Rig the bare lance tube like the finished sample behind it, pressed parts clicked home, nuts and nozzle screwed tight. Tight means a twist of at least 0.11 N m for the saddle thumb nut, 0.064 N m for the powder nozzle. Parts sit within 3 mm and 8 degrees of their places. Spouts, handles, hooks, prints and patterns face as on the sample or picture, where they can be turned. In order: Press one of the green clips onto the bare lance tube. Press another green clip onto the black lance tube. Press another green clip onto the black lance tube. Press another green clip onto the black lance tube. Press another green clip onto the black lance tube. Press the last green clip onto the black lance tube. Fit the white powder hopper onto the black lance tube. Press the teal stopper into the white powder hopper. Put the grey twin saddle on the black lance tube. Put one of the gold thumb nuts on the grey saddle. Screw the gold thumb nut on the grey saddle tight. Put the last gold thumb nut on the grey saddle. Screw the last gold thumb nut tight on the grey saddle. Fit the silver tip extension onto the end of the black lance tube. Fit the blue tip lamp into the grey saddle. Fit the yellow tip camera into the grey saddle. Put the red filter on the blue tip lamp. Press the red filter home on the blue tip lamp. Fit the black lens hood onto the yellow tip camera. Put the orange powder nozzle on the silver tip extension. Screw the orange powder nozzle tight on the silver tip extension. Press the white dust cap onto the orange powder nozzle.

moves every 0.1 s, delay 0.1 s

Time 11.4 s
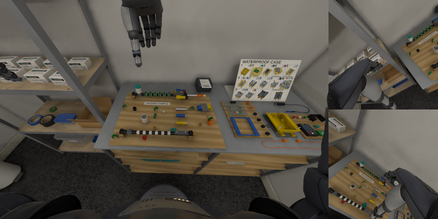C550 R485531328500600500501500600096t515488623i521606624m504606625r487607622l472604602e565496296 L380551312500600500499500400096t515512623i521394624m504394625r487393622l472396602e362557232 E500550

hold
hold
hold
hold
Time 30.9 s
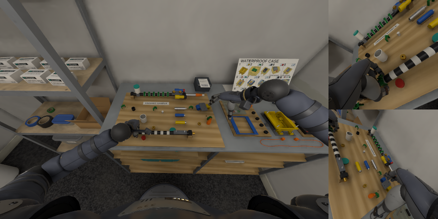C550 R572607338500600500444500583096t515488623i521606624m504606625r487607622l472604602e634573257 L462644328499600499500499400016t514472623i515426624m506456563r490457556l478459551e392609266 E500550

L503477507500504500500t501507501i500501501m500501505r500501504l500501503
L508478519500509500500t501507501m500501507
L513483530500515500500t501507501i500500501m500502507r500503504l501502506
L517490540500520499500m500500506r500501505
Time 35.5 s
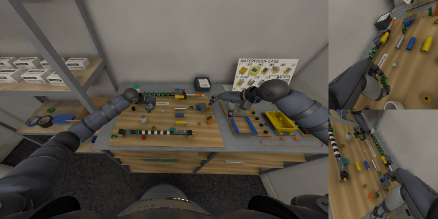C550 R572607338500600500444500583096t515488623i521606624m504606625r487607622l472604602e634573257 L480636363500600501445501416013t515474624i515435626m507456566r490460559l479460553e406600291 E500550

L488497454499479500500
L488500454499479500500
L489503455499479500500m500499499r500499499l500499499
L490505459499481500500
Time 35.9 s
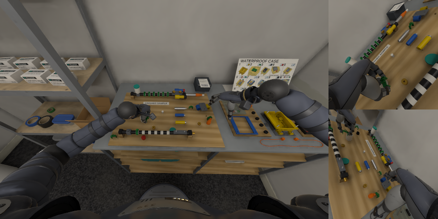C550 R572607338500600500444500583096t515488623i521606624m504606625r487607622l472604602e634573257 L474634343500600501474501403013t515474624i515435626m507456563r490459557l478459552e399606280 E500550

L493507469499485501500
L495506480499490501500r499499499
L498504491
L499502498499499500500
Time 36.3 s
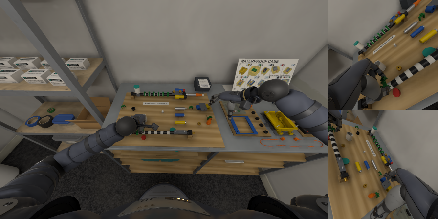C550 R572607338500600500444500583096t515488623i521606624m504606625r487607622l472604602e634573257 L471636329500600501497501400014t515474624i515435626m507455563r490458556l478458551e398611272 E500550

hold
L500500500
hold
L500501500500499501500
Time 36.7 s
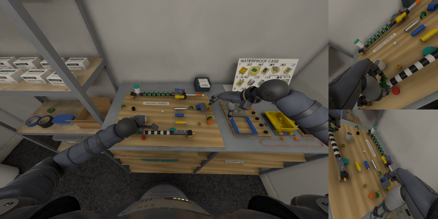C550 R572607338500600500444500583096t515488623i521606624m504606625r487607622l472604602e634573257 L471636328500600500498500400014t515474624i515435626m507455563r490458556l478458551e398611272 E500550

L500504500
L500507500501499500500
L500509500501499500500
L500510500
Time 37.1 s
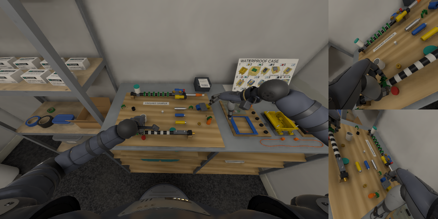C550 R572607338500600500444500583096t515488623i521606624m504606625r487607622l472604602e634573257 L470639329499600501499501400014t515474624i515435626m507455563r490458556l478458551e399612271 E500550

L500511500
L500509500
L500505500
L500502500
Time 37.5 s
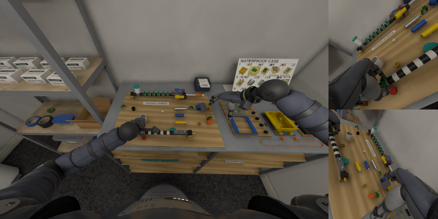C550 R572607338500600500444500583096t515488623i521606624m504606625r487607622l472604602e634573257 L470643329499600501500501400014t515474624i515435626m507455563r490458556l478458551e399612270 E500550

hold
hold
L500501499500499500500t503475492i504524491m500500501r500500501l501501501
L500502498t506459481i508539479m500500502r500500502
L500505498t507450471i510548468m500500501r500500501e498499499
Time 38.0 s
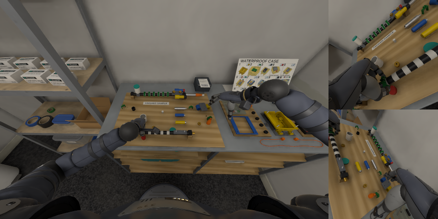C550 R572607338500600500444500583096t515488623i521606624m504606625r487607622l472604602e634573257 L470643329499600501500501400013t515473624i516435626m507455563r490458556l478459551e399613269 E500550

L500508498e497499498
L499511499m500500499r500499499l500499499
L499513500t508455474i512551467
R500501502 L498515501t507456474i511552469r500499499
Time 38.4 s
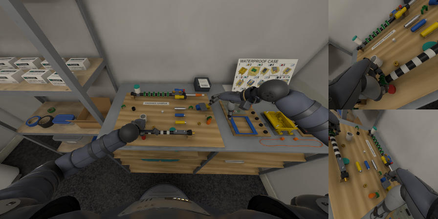C550 R572607339500600500444500583096t515488623i521606624m504606625r487607622l472604602e634573258 L470644329500600502500502400009t514467622i515431624m507456563r490457557l478458551e398613270 E500550

L498517502
L498517502
L498518502
hold
